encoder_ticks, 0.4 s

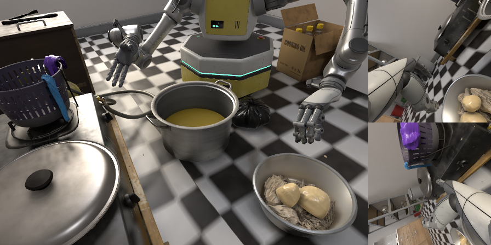R joints 22 37 10 111 -134 52 -41, 701 -284 441, 72 60 34, 62 -35 -70, 104, tips 14 23 134, 29 157 102, 4 166 110, -19 159 103. L joints 100 57 -128 65 -133 -13 -129, 839 330 281, 53 4 -85, -65 66 -37, 66, tips 12 -10 134, 25 -92 136, 6 -92 135, -12 -92 131. Torso joints 7. Camera 1409 136 742, -75 -24 -61, -26 96 -5
2301,2468,2159,3306,526,2637,1583,104,14,23,134,29,157,102,4,166,110,-19,159,103,3189,2693,589,2792,540,1904,585,66,12,-10,134,25,-92,136,6,-92,135,-12,-92,131,7

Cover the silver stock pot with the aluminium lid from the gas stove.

2317,2334,2200,3284,403,2577,1690,104,14,23,135,29,155,105,4,167,109,-19,160,101,3188,2693,589,2792,540,1904,585,66,12,-10,134,25,-91,136,6,-91,135,-12,-92,131,7
